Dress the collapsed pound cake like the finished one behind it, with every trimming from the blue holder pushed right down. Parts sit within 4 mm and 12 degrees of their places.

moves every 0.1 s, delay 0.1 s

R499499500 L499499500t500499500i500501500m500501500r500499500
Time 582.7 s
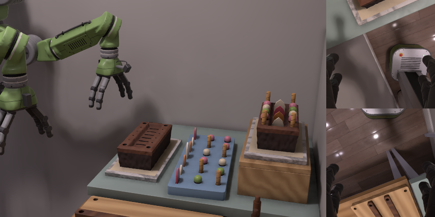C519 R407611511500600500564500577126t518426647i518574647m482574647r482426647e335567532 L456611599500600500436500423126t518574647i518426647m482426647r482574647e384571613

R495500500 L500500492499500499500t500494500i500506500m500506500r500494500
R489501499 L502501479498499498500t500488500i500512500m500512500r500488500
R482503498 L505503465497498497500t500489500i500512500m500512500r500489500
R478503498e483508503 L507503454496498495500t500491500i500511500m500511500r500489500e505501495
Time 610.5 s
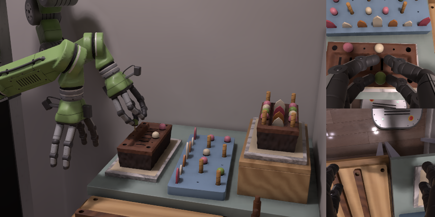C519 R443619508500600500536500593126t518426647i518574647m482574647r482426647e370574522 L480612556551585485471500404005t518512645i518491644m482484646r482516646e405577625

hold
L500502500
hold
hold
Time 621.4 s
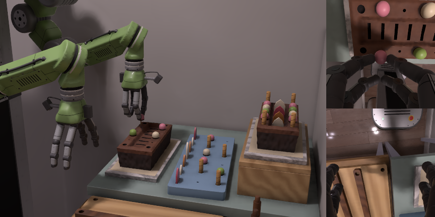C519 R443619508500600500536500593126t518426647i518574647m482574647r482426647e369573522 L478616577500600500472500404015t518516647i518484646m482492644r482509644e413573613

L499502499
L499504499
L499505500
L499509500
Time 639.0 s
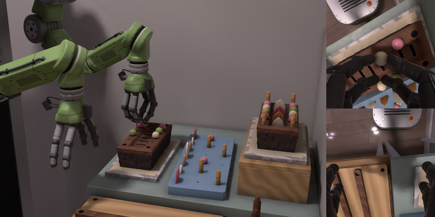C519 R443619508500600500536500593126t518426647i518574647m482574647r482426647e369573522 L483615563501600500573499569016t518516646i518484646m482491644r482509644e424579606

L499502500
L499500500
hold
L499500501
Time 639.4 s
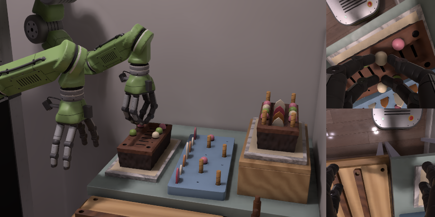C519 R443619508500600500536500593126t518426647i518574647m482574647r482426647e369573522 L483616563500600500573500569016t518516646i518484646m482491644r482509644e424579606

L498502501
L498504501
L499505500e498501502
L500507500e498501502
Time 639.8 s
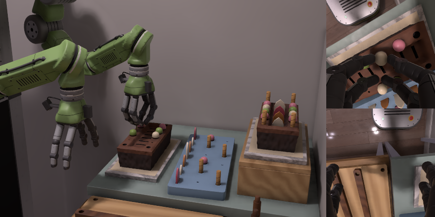C519 R443619508500600500536500593126t518426647i518574647m482574647r482426647e369573522 L482618563500600500573500569016t518516646i518484646m482491644r482509644e423580606

L499511500e497502502
L499513501e497503503
L499511501e497503502
L499507501
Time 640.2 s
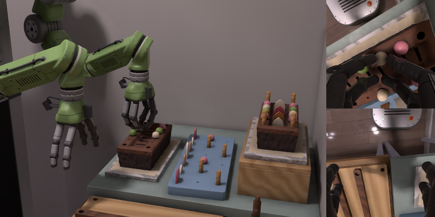C519 R443619508500600500536500593126t518426647i518574647m482574647r482426647e369573522 L482622563500600500573500569012t518514646i518486645m482491644r482509644e423581606

hold
hold
hold
L499502500t500498500i500503500r500499500
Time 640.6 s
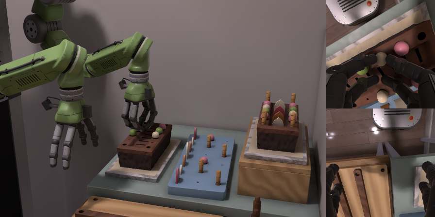C519 R442619508500600500536500593126t518426647i518574647m482574647r482426647e369573522 L482622563500600500573500569012t518515645i518487645m482491644r482509644e423581606

L499499500t500499500i500501500r500499500
L499490501t500501500i500499500m500499500r500501500
L502482499499501500500t500501500i500498500m500498500r500503500
L516481489499508500500t500503500i500497500m500495501r500506501
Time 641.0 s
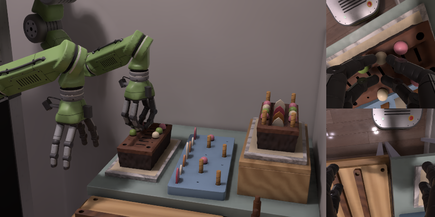C519 R443619508500600500536500593126t518426647i518574647m482574647r482426647e369573522 L482620563500600500573500569013t518515646i518486645m482490644r482509644e423580606

L532487479499516500500t500507501i500493501m500489502r500511502
Re500501500 L546494470500523501500i500493501m500489502r500511502e544485470
L553500465500528501500t500505501i500494501r500509502
L555505463499532500500m500495501
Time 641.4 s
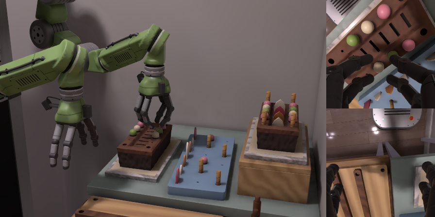C519 R442619508500600500536500593126t518426647i518574647m482574647r482426647e369573522 L496616554498600500587502549026t518522646i518480646m482480646r482519646e434575598

L555510463499533499500r500503501
L553514465499533498500
L548516468499531497500i500499500
L539514474499528497500
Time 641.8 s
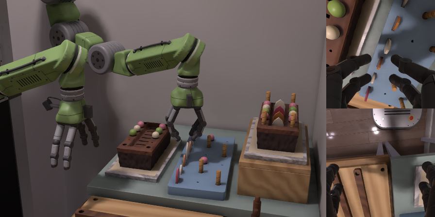C519 R443619507500600500536500593126t518426647i518574647m482574647r482426647e369574522 L519621539497600501600503505030t518523647i518477646m482477646r482523647e456571584

L529511481499524497500
L515506490499515497500
L505502497
hold
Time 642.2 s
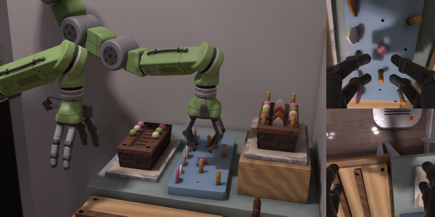C519 R443619507500600500536500593126t518426647i518574647m482574647r482426647e369574522 L530625532499600501597501477030t518523647i518477646m482477646r482523647e467566576

hold
L499511501
L500523500
L500527501
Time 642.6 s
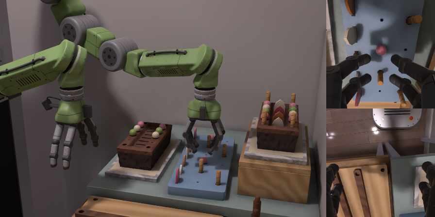C519 R443619508500600500536500593126t518426647i518574647m482574647r482426647e369574522 L529630532500600500597500477030t518523647i518477646m482477646r482523647e466568576

L500522500
L498516501
L498509501
hold
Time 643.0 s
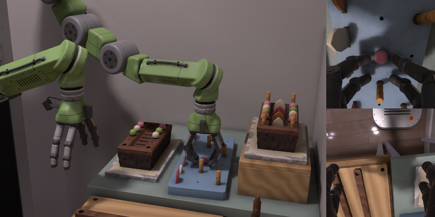C519 R443619507500600500536500593126t518426647i518574647m482574647r482426647e369574522 L530637532500600500597500477030t518523647i518477646m482477646r482523647e466569576

hold
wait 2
Lt500494500i500505500m500505500r500494500
Li500510500m500511500r500489500
Lt500494500i500510500m500510500r500495500
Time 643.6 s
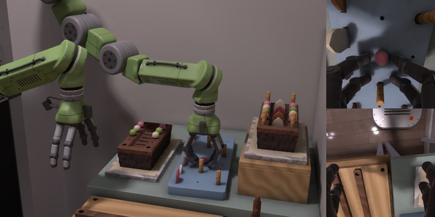C519 R443619508500600500536500593126t518426647i518574647m482574647r482426647e369574522 L530637532500600500597500477028t518522647i518477646m482478646r482522647e466569576

Lt500494500i500504500m500505500r500494500
Lt500496499i500502499m500501499r500497499
Lt500493497i500507497m500505497r500492497
L500494501i500509496m500506497r500493497
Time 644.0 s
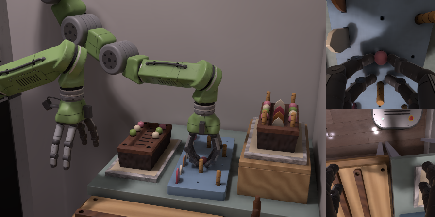C519 R443619508500600500536500593126t518426647i518574647m482574647r482426647e369574522 L530637532500600500597500477018t518517647i518482647m482487646r482513646e466569576

L501483500t500493497i500511496m500507498r500493497
L494474501i500510497m500504499r500496499
L480471504499501500500
L462472507
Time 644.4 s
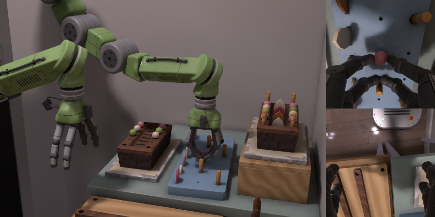C519 R443619507500600500536500593126t518426647i518574647m482574647r482426647e369574522 L528630532501600500597499477016t518516646i518483646m482493644r482507644e463570578

L448473510500502501500
L440475511501503501500
L437478511501503501500
L442483510501502501500
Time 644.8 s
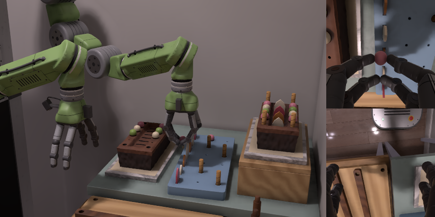C519 R443619508500600500536500593126t518426647i518574647m482574647r482426647e369573522 L511620536501600499597499474016t518516646i518483647m482493644r482507644e451575583

L453489509501502502500
L469496507501502502500
L485504503
L496506501
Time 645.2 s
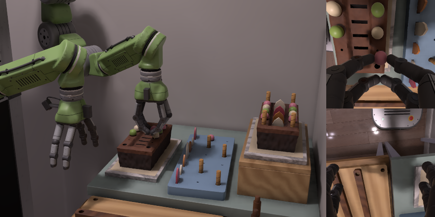C519 R443619508500600500536500593126t518426647i518574647m482574647r482426647e369574522 L491615539501600500596499472016t518516646i518483647m482493644r482507644e438576590

Le498493502
L499501501
hold
hold
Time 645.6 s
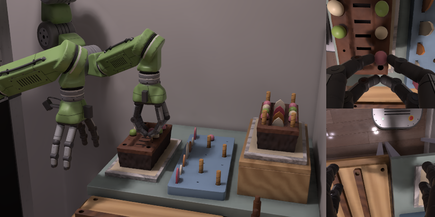C519 R443619507500600500536500593126t518426647i518574647m482574647r482426647e369574522 L491617539500600500596500471016t518516646i518483647m482493644r482507644e437575590

hold
L500501500
L501503500
L501504500
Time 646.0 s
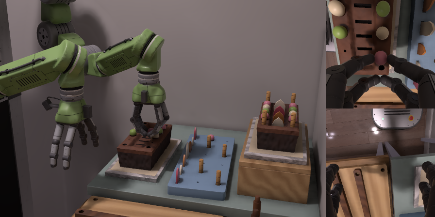C519 R443619508500600500536500593126t518426647i518574647m482574647r482426647e369574522 L490617539500600500596500471016t518516646i518483647m482493644r482507644e437575590

L500505501
L499508501
L499512501
L499512501
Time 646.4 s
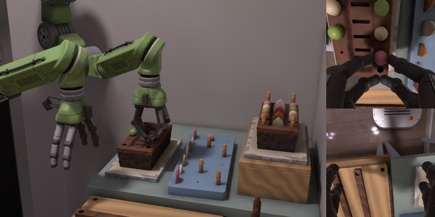C519 R443619508500600500536500593126t518426647i518574647m482574647r482426647e369574522 L491620539500600500596500471016t518516646i518483647m482493644r482507644e437577591

L499508500
L499504500
hold
hold
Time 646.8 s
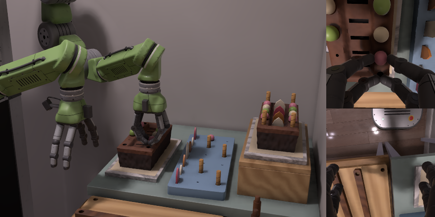C519 R443619508500600500536500593126t518426647i518574647m482574647r482426647e369574522 L491623539500600500596500471016t518516646i518483646m482493644r482507644e437579591

Lt500496499i500508498m500501500
Lt500499500i500503499r500499500
Lt500501500i500499500m500499500r500501500
Li500498500r500502500
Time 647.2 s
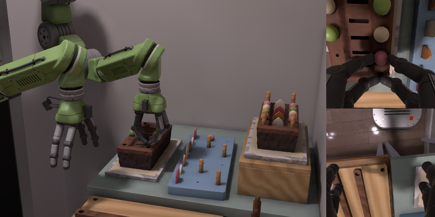C519 R443619508500600500536500593126t518426647i518574647m482574647r482426647e369574522 L491623539500600500596500471017t518517647i518484646m482492644r482507644e437579591

Lt500501500i500498500m500498500r500503500
L500500501t500502500i500498500m500497500r500503500
Lt500506500i500495500m500491501r500508501
Lt500506500i500494500m500489502r500512502
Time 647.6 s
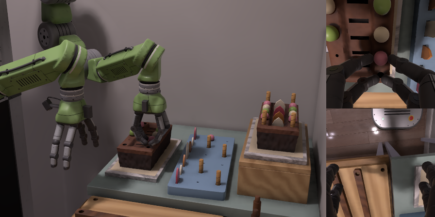C519 R443619508500600500536500593126t518426647i518574647m482574647r482426647e369574522 L491624539500600500596500471021t518518647i518481647m482491644r482509644e437579591

Lt500503500i500496500m500490502r500511502
Li500499500m500493502r500508502
L499497501m500496501r500504501
L499489500m500497500
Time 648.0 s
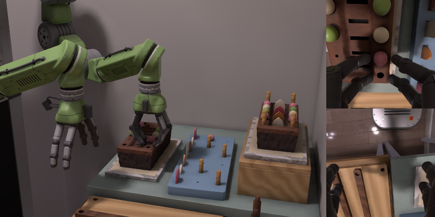C519 R443619508500600500536500593126t518426647i518574647m482574647r482426647e369574522 L491624539500600500596500471031t518523647i518476647m482479646r482522647e437579591

L502481502m500498500r500501500
L517482513r500501500
L533489526500499501500
L547497536500498501500
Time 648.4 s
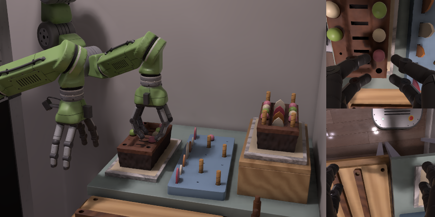C519 R443619507500600500536500593126t518426647i518574647m482574647r482426647e369574522 L493618541500600500596500471031t518523647i518476647m482477646r482523647e438576591

L553503541
L556507543500498499500
L555510543500498499500
L554512543500498499500
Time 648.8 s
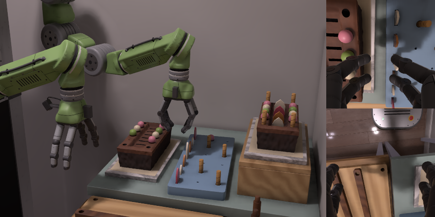C519 R443619508500600500536500593126t518426647i518574647m482574647r482426647e369574522 L514619556498600500596502474031t518523647i518477647m482477646r482523647e450575593

L551513542500498498500
L543510535
L532508526500499498500
L517504514501499498500
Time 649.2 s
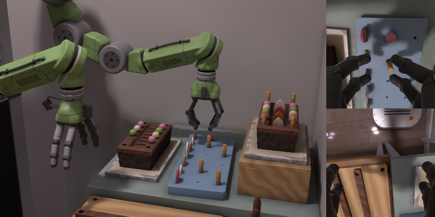C519 R443619508500600500536500593126t518426647i518574647m482574647r482426647e369574522 L535624573498600499597501476031t518523647i518477647m482477646r482523647e464573597

hold
hold
hold
hold
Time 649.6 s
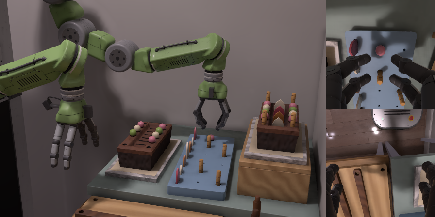C519 R443619508500600500536500593126t518426647i518574647m482574647r482426647e369574522 L540625576500600500597500477031t518523647i518477647m482477646r482523647e466572598

hold
hold
L500500500
hold
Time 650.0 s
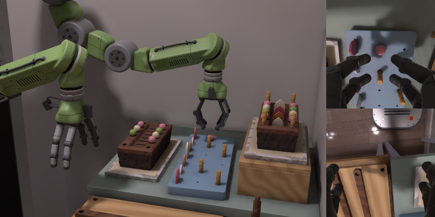C519 R443619508500600500536500593126t518426647i518574647m482574647r482426647e369574522 L540625576500600500597500477031t518523647i518477647m482477646r482523647e466572597

hold
L498499500
hold
L498506500
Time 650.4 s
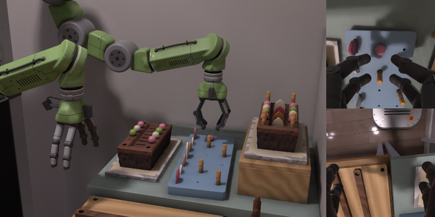C519 R443619508500600500536500593126t518426647i518574647m482574647r482426647e369574522 L540625576500600500597500477031t518523647i518477647m482477646r482523647e466572597

L498517500
L498524500
L499523500
L499518500
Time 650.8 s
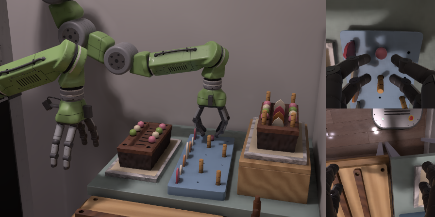C519 R443619508500600500536500593126t518426647i518574647m482574647r482426647e369574522 L540633576500600500597500477031t518523647i518477647m482477646r482523647e466574598

L499512500
L499506500
hold
hold
